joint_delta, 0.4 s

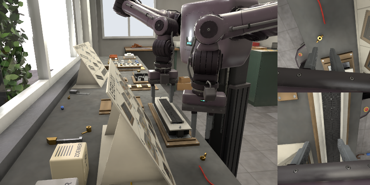R joints 108 6 -108 114 -68 10 130, 332 35 907, 0 1 -100, -92 38 0, 62. L joints 118 69 -126 121 -77 3 6, 390 310 899, 0 0 -100, 73 -68 0, 27. Torso joints 701. Base. Camera 808 706 1191, -46 -84 -30, -88 48 -1

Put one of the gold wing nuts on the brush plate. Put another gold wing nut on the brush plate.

R535686429524507508339466 L500518446483541470121500 B500500500
